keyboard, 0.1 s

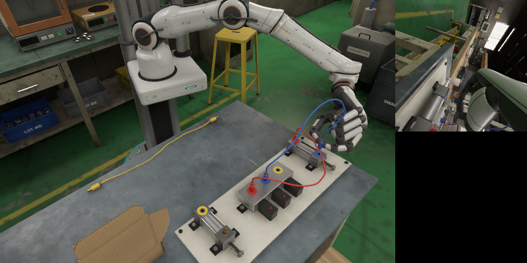R 320 559 565, -82 32 -48, 50 -2 -87, 0, tips 25 52 155, 27 78 156, 9 65 88, -14 62 79, -32 60 71. Base. Camera 1476, -4 65 76, 100 6 0

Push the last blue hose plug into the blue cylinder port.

> d1 f3
